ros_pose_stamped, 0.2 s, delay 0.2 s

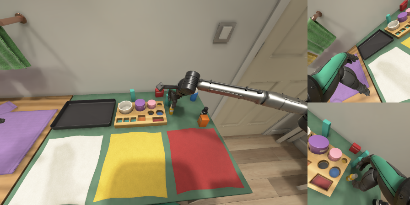R 566 -148 867, 0 1 -100, 100 1 0, 38, tips 16 20 124, 24 73 125, 6 73 125, -10 40 66, -21 39 59. L 330 431 1010, -1 1 -100, -100 0 1, 96, tips 15 12 123, 21 -106 124, 4 -106 125, -13 -107 122, -28 -104 102. Base. Head -5 36. Camera 149 -8 1283, 71 -7 -70, -9 -100 1
right_pose: {position: {x: 0.5657, y: -0.1480, z: 0.8675}, orientation: {x: -0.705, y: -0.709, z: -0.001, w: 0.002}}
right_gripper: {position: 0.0383}
right_thumb: {thumb_x: 0.0155, thumb_y: 0.0198, thumb_z: 0.1244}
right_index: {index_x: 0.0238, index_y: 0.0730, index_z: 0.1252}
right_middle: {middle_x: 0.0060, middle_y: 0.0731, middle_z: 0.1251}
right_ring: {ring_x: -0.0098, ring_y: 0.0399, ring_z: 0.0657}
right_little: {little_x: -0.0215, little_y: 0.0391, little_z: 0.0594}
left_pose: {position: {x: 0.3298, y: 0.4314, z: 1.0096}, orientation: {x: -0.707, y: 0.707, z: 0.005, w: 0.001}}
left_gripper: {position: 0.0960}
left_thumb: {thumb_x: 0.0151, thumb_y: 0.0120, thumb_z: 0.1231}
left_index: {index_x: 0.0211, index_y: -0.1057, index_z: 0.1242}
left_middle: {middle_x: 0.0040, middle_y: -0.1062, middle_z: 0.1253}
left_ring: {ring_x: -0.0125, ring_y: -0.1069, ring_z: 0.1215}
left_little: {little_x: -0.0281, little_y: -0.1044, little_z: 0.1022}
base: {forward: 0.0000, left: 0.0000, turn_left: 0.000}
head: {pan: -0.087, tilt: 0.630}

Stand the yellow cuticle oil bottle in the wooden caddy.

right_pose: {position: {x: 0.5661, y: -0.1490, z: 0.8475}, orientation: {x: -0.705, y: -0.709, z: -0.001, w: 0.002}}
right_gripper: {position: 0.0303}
right_thumb: {thumb_x: 0.0156, thumb_y: 0.0275, thumb_z: 0.1232}
right_index: {index_x: 0.0237, index_y: 0.0685, index_z: 0.1243}
right_middle: {middle_x: 0.0060, middle_y: 0.0696, middle_z: 0.1239}
right_ring: {ring_x: -0.0098, ring_y: 0.0400, ring_z: 0.0645}
right_little: {little_x: -0.0215, little_y: 0.0391, little_z: 0.0582}
left_pose: {position: {x: 0.3300, y: 0.4316, z: 1.0095}, orientation: {x: -0.707, y: 0.707, z: 0.006, w: 0.001}}
head: {pan: -0.087, tilt: 0.628}
